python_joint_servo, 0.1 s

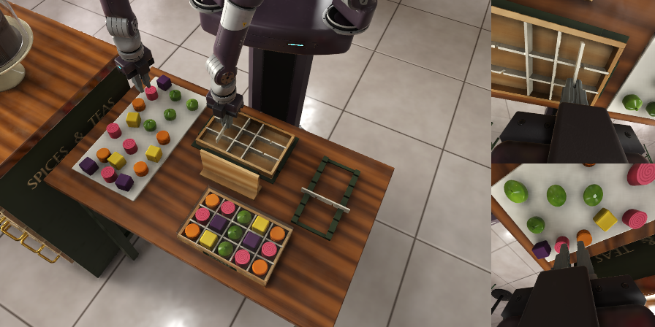R joints 42 29 29 122 -47 1 -55, 257 -371 112, -1 -1 -100, 87 -49 0, 16. L joints -49 35 47 79 2 21 35, 298 -93 64, -3 2 -100, -21 -98 -1, 3. Torso joints 770. Base. Camera 952 122 939, -51 -12 -85, -24 97 0
right.servo_j([0.735, 0.503, 0.508, 2.122, -0.825, 0.013, -0.966])
right.gripper.move(0.016)
left.servo_j([-0.859, 0.612, 0.813, 1.383, 0.039, 0.368, 0.613])
left.gripper.move(0.003)
torso.move(0.770)
base.move(0.000, 0.000, 0.000)

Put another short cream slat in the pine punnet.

right.servo_j([0.735, 0.503, 0.508, 2.123, -0.825, 0.012, -0.966])
left.servo_j([-0.876, 0.651, 0.804, 1.346, 0.067, 0.373, 0.559])
left.gripper.move(0.000)
